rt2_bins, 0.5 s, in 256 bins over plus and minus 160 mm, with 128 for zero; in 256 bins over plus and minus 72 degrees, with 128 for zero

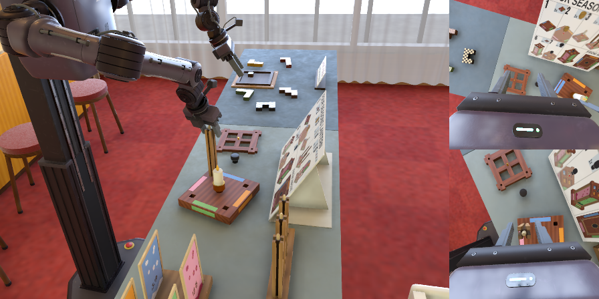R 428 83 1008, 12 40 -91, 96 -27 0, 45. L 473 323 1134, 48 12 -87, 24 -97 0, 58. Base. Camera 828 -1044 1694, -25 80 -54, 96 27 -6

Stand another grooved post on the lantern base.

0 140 112 190 128 128 118 150 128 128 128 128 128 128 122 128 128 128
